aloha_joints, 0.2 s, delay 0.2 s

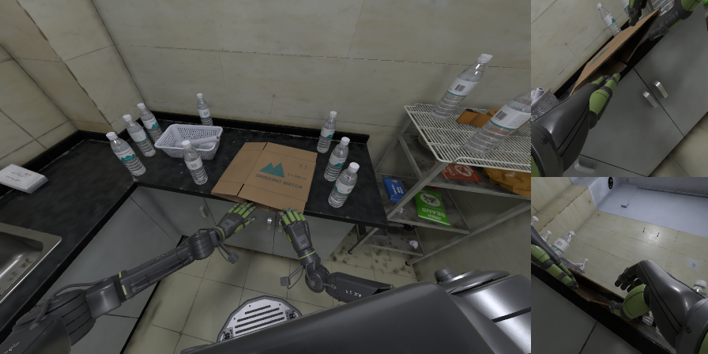R joints -5 37 -54 94 -113 -60 138, 399 -157 825, 91 16 -38, 38 5 93, 31, tips 15 24 124, 21 70 126, 4 70 125, -13 71 122, -27 72 109. L joints 34 31 -80 90 -1 -23 51, 442 2 735, 22 -23 -95, -68 66 -32, 29, tips 56 -104 75, 27 -143 97, 5 -153 102, -18 -144 99, -40 -123 86. Torso joints 466. Base. Head -13 49. Camera 97 -19 1432, 64 -15 -75, -23 -97 0
[0.601, 0.537, -1.395, 1.576, -0.010, -0.404, 0.888, 0.30, 0.056, -0.104, 0.075, 0.027, -0.143, 0.097, 0.005, -0.153, 0.102, -0.018, -0.144, 0.099, -0.040, -0.123, 0.086, -0.092, 0.654, -0.948, 1.642, -1.967, -1.045, 2.412, 0.32, 0.015, 0.024, 0.124, 0.021, 0.070, 0.126, 0.004, 0.070, 0.125, -0.013, 0.071, 0.122, -0.027, 0.072, 0.109, 0.466, 0.000, 0.000, 0.000, -0.234, 0.847]

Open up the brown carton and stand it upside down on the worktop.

[0.615, 0.535, -1.415, 1.570, 0.013, -0.411, 0.883, 0.29, 0.056, -0.104, 0.075, 0.027, -0.143, 0.097, 0.005, -0.150, 0.105, -0.018, -0.144, 0.096, -0.040, -0.124, 0.085, 0.009, 0.610, -0.960, 1.545, -1.967, -0.986, 2.464, 0.32, 0.015, 0.024, 0.124, 0.021, 0.070, 0.126, 0.004, 0.070, 0.125, -0.013, 0.071, 0.122, -0.027, 0.073, 0.109, 0.466, 0.000, 0.000, 0.000, -0.234, 0.847]
